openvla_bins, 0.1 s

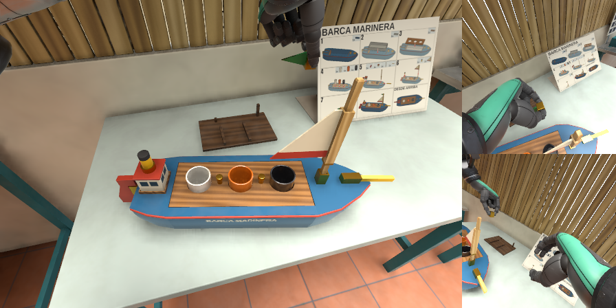R 467 -137 292, -45 40 80, -43 -88 20, 35, tips 15 22 124, 24 72 125, 6 72 126, -10 40 66, -22 39 59. L 129 -159 345, 44 58 68, 3 75 -66, 3, tips 15 -35 124, 16 -61 125, 6 -45 63, -10 -42 56, -22 -41 51. Base. Head 9 37. Camera 468, -2 -69 -72

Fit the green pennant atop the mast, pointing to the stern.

128 128 128 128 128 128 94 128 128 128 128 128 128 128 128 128 128 128 128 128 128 128 137 131 113 129 129 130 0 128 128 128 128 128 128 128 128 128 128 128 128 128 128 128 128 128 128 128 128
